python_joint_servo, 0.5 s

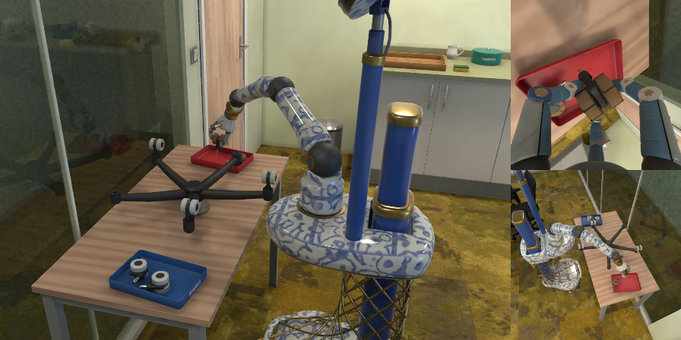R joints 52 59 10 59 2 37 6, 584 -496 130, 42 -21 -88, 47 -78 41, 43, tips 0 -29 145, 27 16 146, -24 14 146. Torso joints 520. Base. Camera -90 1414 967, 23 -87 -44, -97 -26 1
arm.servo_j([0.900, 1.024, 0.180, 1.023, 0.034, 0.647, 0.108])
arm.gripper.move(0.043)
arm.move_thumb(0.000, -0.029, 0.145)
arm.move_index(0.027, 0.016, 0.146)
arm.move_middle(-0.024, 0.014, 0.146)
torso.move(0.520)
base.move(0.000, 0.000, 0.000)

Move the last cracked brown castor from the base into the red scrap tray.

arm.servo_j([0.873, 1.286, 0.190, 0.699, 0.039, 0.675, 0.074])
arm.gripper.move(0.028)
arm.move_thumb(0.000, -0.001, 0.132)
arm.move_index(-0.008, -0.005, 0.124)
arm.move_middle(0.010, -0.008, 0.122)
